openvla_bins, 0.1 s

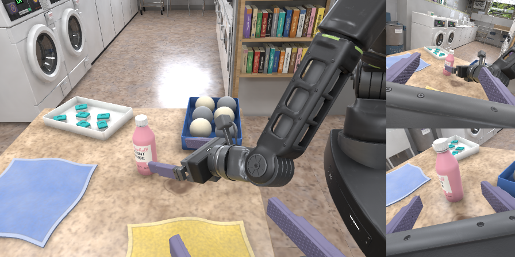R -48 62 684, -68 -2 73, 67 -42 61, 110. L 41 108 305, -43 -43 79, 90 -22 37, 110. Camera 537, -2 -83 -55

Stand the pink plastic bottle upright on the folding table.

132 123 122 123 132 123 255 128 128 128 128 128 128 255
